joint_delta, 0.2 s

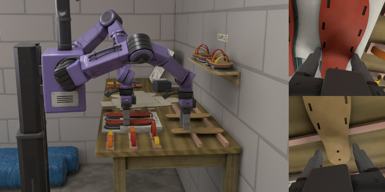R joints 117 22 43 85 -38 -71 70, 561 -150 51, 0 0 -100, -12 -99 0, 72. L joints 138 -2 49 121 -40 -45 91, 318 -9 46, 0 0 -100, -11 -99 0, 73. Torso joints 687. Base. Camera 96 -1624 520, 18 96 -21, 98 -19 0

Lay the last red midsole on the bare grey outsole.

L500500500500500500500515 B500500500
